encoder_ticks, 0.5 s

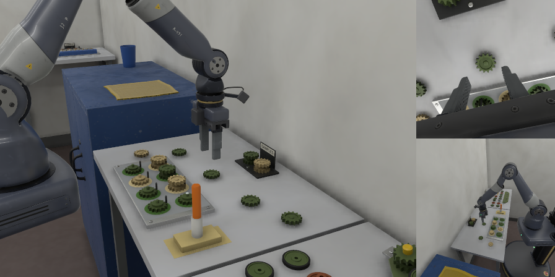R joints 14 45 89 0 46 -1, 502 -110 876, -1 0 -100, -22 -98 0, 54. Torso joints 524. Base. Camera -113 -849 1275, 59 72 -36, 77 -64 -1
2206,2563,3061,2045,2575,2036,54,524,0,0,2048

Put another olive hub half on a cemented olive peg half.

2209,2623,3058,2049,2514,2048,54,524,0,0,2048
